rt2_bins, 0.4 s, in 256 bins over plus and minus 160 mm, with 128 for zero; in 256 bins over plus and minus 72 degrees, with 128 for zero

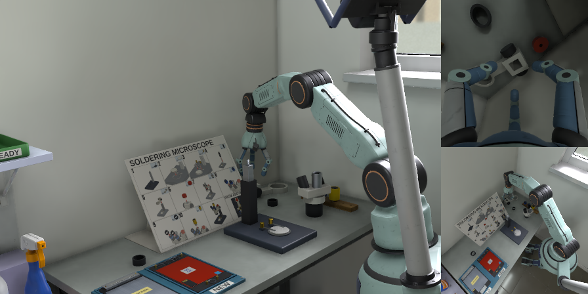R 487 -426 104, 8 -3 -100, 99 -14 8, 68, tips 0 -42 147, 36 21 147, -36 21 147. Base. Camera -146 1405 673, 37 -90 -24, -93 -37 -4

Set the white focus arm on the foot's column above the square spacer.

0 129 127 124 128 128 128 133 128 128 128 128 128 128 128 128 128 128 128 128
